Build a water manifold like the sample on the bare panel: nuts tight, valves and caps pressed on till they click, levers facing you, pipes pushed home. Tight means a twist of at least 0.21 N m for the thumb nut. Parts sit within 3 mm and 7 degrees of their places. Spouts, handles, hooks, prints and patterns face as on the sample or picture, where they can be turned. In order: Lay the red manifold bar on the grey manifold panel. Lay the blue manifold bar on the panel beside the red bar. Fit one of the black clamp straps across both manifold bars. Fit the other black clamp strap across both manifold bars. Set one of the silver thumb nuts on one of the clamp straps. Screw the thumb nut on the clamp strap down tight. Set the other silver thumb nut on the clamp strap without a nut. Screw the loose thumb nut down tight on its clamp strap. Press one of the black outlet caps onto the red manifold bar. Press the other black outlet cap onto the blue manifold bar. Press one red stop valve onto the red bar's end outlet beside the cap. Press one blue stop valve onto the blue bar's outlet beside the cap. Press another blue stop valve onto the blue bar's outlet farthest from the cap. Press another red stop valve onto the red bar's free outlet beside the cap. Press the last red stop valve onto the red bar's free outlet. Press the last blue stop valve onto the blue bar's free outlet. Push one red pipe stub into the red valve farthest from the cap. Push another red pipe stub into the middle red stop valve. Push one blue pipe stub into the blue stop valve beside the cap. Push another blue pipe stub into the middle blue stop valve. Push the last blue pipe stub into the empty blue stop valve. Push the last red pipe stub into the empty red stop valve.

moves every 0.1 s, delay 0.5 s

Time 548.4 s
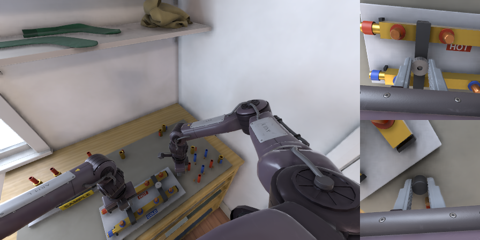C542 R498686352500600501493499600023e556574335 L441675308500600500583500555025e400576254

L500500499500557500500
L500500499500557500500
L500500499500557500500
L500500499500557500500
L500500499500557500500
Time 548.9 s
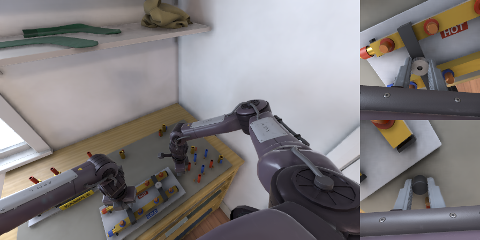C542 R498686352500600501493499600023e556574335 L442675308500600500598500479025e401569258

L499500499500557500500
L499500499500558500500
L499500499500555500500e514481510
L499500500500535500500
hold
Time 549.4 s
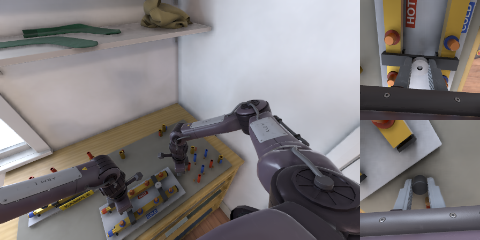C542 R498686352500600501493499600023e556574335 L442675308500600500538500407025e404559262

hold
hold
L500499500500502500512
hold
hold
